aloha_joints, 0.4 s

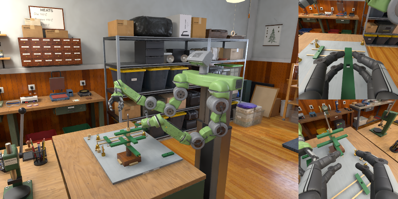R joints 33 29 69 29 123 -146 88, 612 -296 299, 41 73 -54, 87 -48 0, 37, tips 19 -26 147, 18 27 147, -18 27 147, -18 -26 147. L joints -24 -6 53 80 87 -103 76, 457 -191 176, 5 -91 -40, -100 -6 0, 17, tips 18 17 147, 18 -16 146, -18 -18 147, -18 19 147. Torso joints 651. Base. Camera 1112 1104 749, -48 -84 -25, -87 49 0
[-0.411, -0.110, 0.933, 1.397, 1.520, -1.792, 1.331, 0.13, 0.018, 0.017, 0.147, 0.018, -0.016, 0.146, -0.018, -0.018, 0.147, -0.018, 0.019, 0.147, 0.582, 0.502, 1.198, 0.502, 2.140, -2.543, 1.532, 0.29, 0.019, -0.026, 0.147, 0.018, 0.027, 0.147, -0.018, 0.027, 0.147, -0.018, -0.026, 0.147, 0.651, 0.000, 0.000, 0.000]

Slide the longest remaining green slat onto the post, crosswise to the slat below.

[-0.278, 0.083, 1.064, 1.216, 1.732, -2.028, 1.513, 0.14, 0.018, 0.017, 0.147, 0.018, -0.017, 0.146, -0.018, -0.009, 0.144, -0.018, 0.010, 0.144, 0.583, 0.500, 1.200, 0.502, 2.142, -2.545, 1.533, 0.29, 0.019, -0.026, 0.147, 0.018, 0.027, 0.147, -0.018, 0.026, 0.147, -0.018, -0.026, 0.147, 0.651, 0.000, 0.000, 0.001]
